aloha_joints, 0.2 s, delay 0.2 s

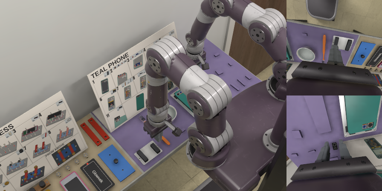R joints -6 52 19 92 1 17 8, 455 -145 40, -1 0 -100, 5 100 0, 32. L joints 3 9 58 112 -7 1 4, 286 200 93, 1 0 -100, 1 100 0, 0. Torso joints 797. Base. Camera -296 679 1401, 48 -35 -81, -63 -77 -4
[0.050, 0.149, 1.014, 1.959, -0.123, 0.012, 0.064, 0.00, -0.110, 0.911, 0.332, 1.605, 0.017, 0.304, 0.140, 0.34, 0.797, 0.000, 0.000, 0.000]

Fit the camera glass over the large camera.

[0.050, 0.148, 1.016, 1.956, -0.123, 0.014, 0.065, 0.00, -0.107, 0.918, 0.333, 1.599, -0.005, 0.299, 0.159, 0.37, 0.797, 0.000, 0.000, 0.000]
